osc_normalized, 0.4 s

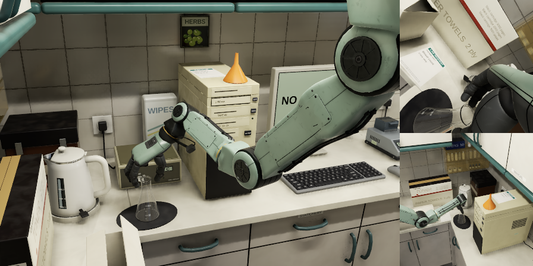R 722 -223 148, 20 -16 -97, 65 76 0, 52, tips 19 21 149, 31 92 150, 8 92 150, -14 48 79. Camera 60 656 758, 43 -82 -38, -88 -47 1

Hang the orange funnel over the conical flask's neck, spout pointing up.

[-0.108, -0.072, 0.488, 0.020, -0.027, -0.106, 0.12, -0.001, 0.021, 0.000, 0.000, -0.013, 0.000, 0.000, -0.013, 0.000, 0.000, 0.000, 0.000]
